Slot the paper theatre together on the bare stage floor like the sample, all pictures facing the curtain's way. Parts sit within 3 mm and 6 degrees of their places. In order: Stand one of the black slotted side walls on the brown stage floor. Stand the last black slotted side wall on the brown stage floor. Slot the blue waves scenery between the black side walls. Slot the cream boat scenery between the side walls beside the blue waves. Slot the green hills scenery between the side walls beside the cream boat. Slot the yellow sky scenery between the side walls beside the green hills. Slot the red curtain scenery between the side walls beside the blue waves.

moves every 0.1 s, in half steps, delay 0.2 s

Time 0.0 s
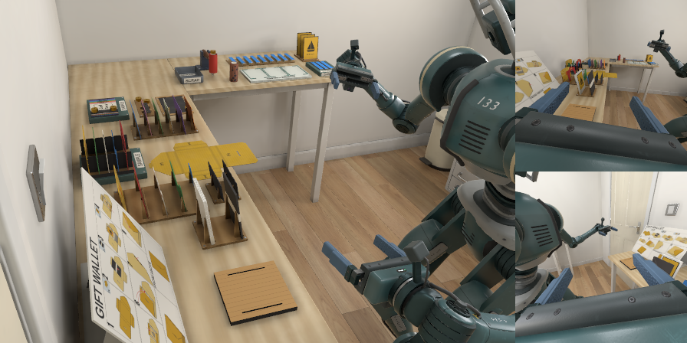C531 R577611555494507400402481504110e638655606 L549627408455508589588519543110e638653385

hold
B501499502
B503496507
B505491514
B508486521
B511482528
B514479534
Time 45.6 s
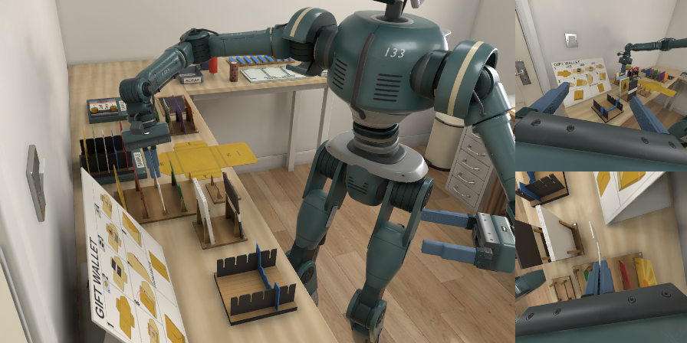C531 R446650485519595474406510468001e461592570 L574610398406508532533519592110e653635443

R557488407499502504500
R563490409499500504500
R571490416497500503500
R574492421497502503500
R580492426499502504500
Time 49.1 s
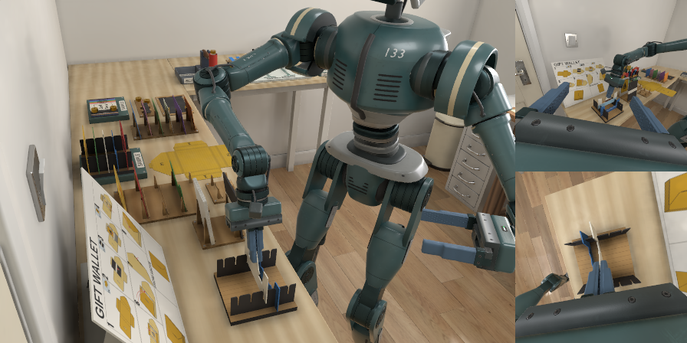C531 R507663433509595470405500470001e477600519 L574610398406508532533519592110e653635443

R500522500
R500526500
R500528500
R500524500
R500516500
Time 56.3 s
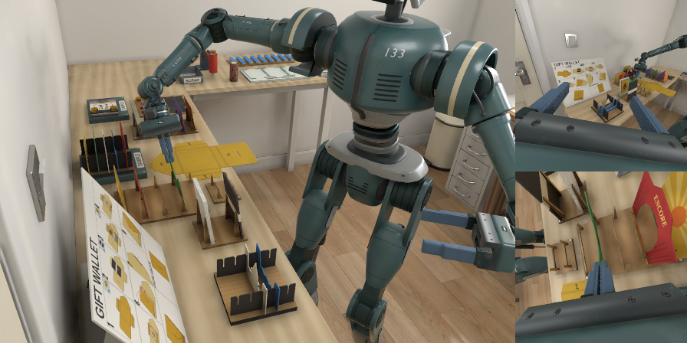C531 R444658534528585456407514467001e474583610 L574610398406508532533519592110e653635443

R487456405499500502500
R486468396499502504500e462514436
R489474393e464508430
R494476393499500504500
R503478394499500504500
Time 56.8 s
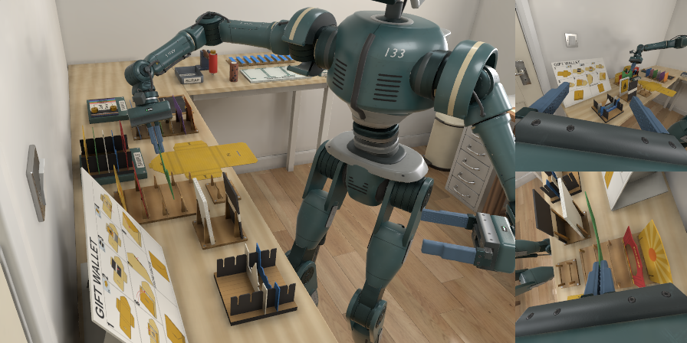C531 R440646510526585454406511468001e467586597 L574610398406508532533519592110e653635443

R512478394
R522478397497502503500
R533478398497502503500
R544480404498502506500
R555482410
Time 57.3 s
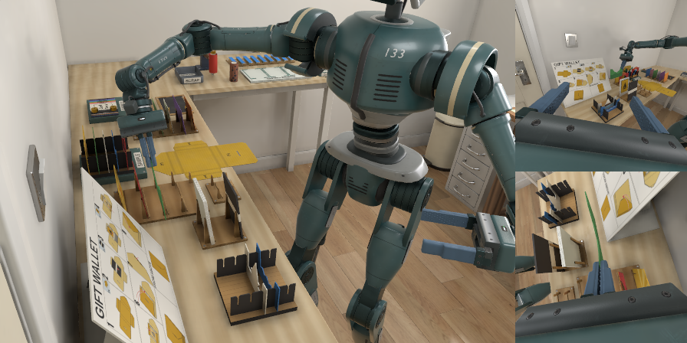C531 R444640483523585454406508468001e461588577 L574610398406508532533519592110e653635443

R565484416499500504500e495488442
R574486424499500504500
R581486432499502504500
R588488440497502503500
R594490447497500503500
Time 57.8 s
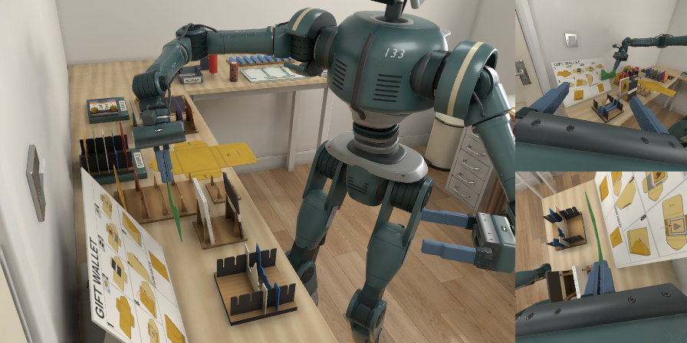C531 R462636461519586453405504469001e460585562 L574610398406508532533519592110e653635443

R596492454497500503500
R598498456497500503500
R594510460
R579532469499500502500
R560550479e510514462
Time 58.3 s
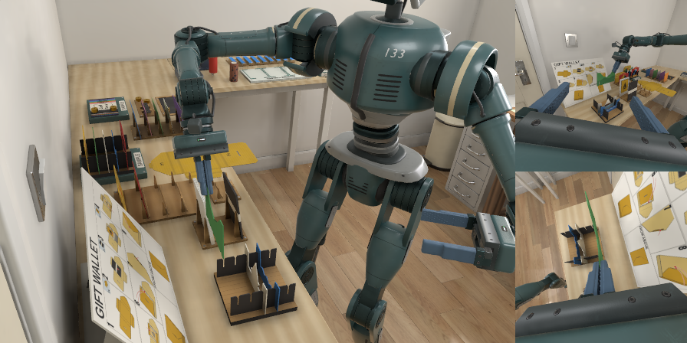C531 R484635449517586451405501469001e461585549 L574610398406508532533519592110e653635443

R536550488
R515538494500500500500
R503522500
hold
hold
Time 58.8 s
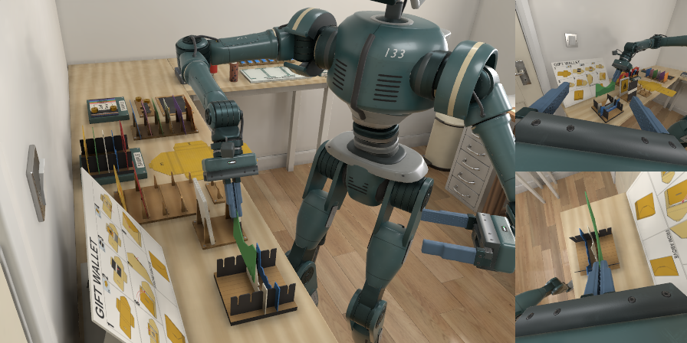C531 R495645445516586451405500470001e463588543 L574610398406508532533519592110e653635443

hold
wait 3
R498514499
R500532497
R500544497
R500546497497500500500
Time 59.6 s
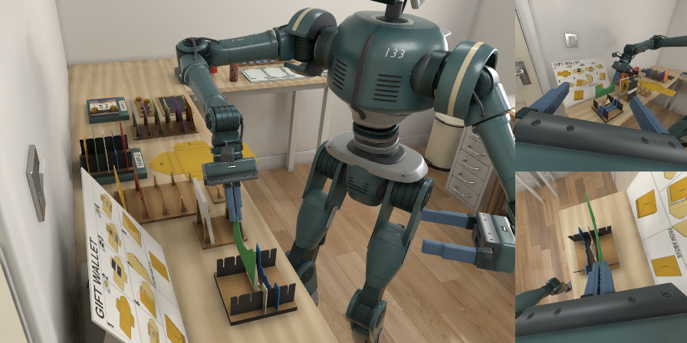C531 R495649445516586451405500469001e463590542 L574610398406508532533519592110e653635443

R500540500
R499534502
R500528500
R500524500
R500514500
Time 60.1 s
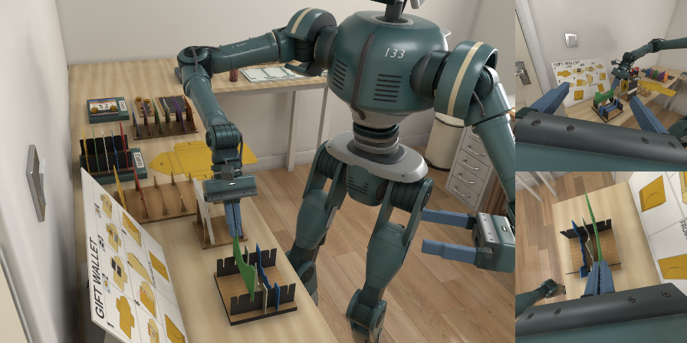C531 R495659445516585450405500469001e464595542 L574610398406508532533519592110e653635443

hold
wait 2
R500502500
R502508501
R502516501
R502524501
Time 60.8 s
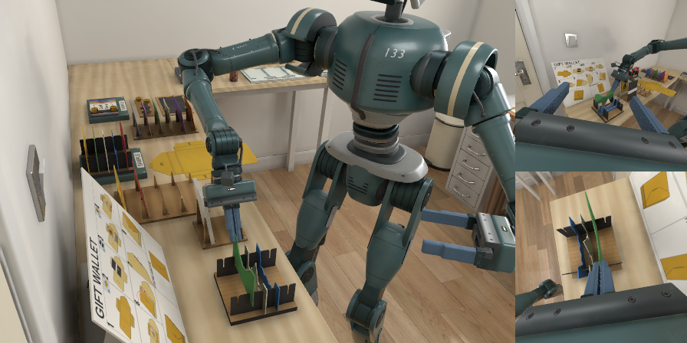C531 R495661445516585450405500469001e465596542 L574610398406508532533519592110e653635443

R500528500
R500528500
R500522500
R500514500
R500508500
